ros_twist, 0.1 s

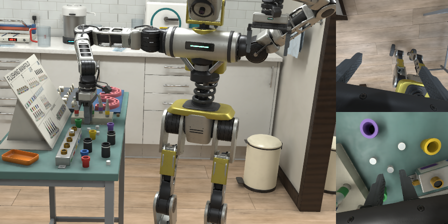R 316 -389 51, 0 0 -100, 98 20 0, 28. L 337 272 390, 0 0 -100, 0 -100 0, 110. Base. Camera 1832 334 626, -92 -24 -30, -27 96 5

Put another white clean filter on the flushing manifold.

right_twist: {linear: {x: -0.011, y: 0.004, z: -0.034}, angular: {x: 0.00, y: -0.02, z: 0.04}}
right_gripper: {position: 0.028}
left_twist: {linear: {x: 0.000, y: 0.000, z: 0.000}, angular: {x: 0.00, y: 0.00, z: 0.00}}
left_gripper: {position: 0.110}
cmd_vel: {linear: {x: 0.000, y: 0.000}, angular: {z: 0.00}}
